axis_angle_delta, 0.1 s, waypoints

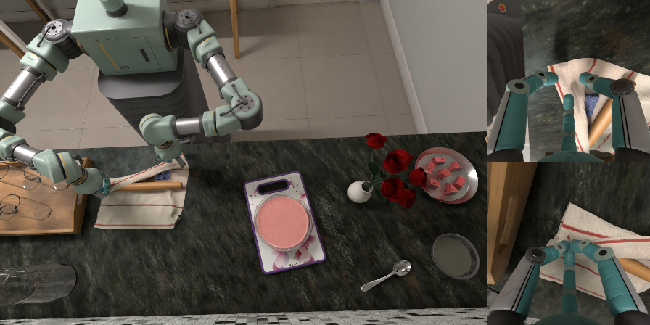R 506 -155 956, 0 0 -100, 3 100 0, 1, tips 0 -6 147, 7 6 147, -8 6 147. L 401 107 948, 1 0 -100, 76 65 1, 36, tips 0 26 147, 22 -13 147, -22 -13 147. Base. Camera 799 378 1899, -36 -2 -93, 6 100 -4

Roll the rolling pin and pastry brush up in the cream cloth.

right position: 0.0 0.0 -0.1; rotation: -0.74 0.59 -0.33 0.1; gripper: 3.4; thumb: 0.0 2.7 -1.9; index: -3.0 -1.9 -2.7; middle: 3.2 -2.0 -2.8
left position: -0.7 -0.1 -1.4; rotation: -0.04 0.16 -0.99 3.0; gripper: 3.6; index: 0.0 0.0 0.0; middle: 0.0 0.0 0.0
base: 0.0 0.0 0.0
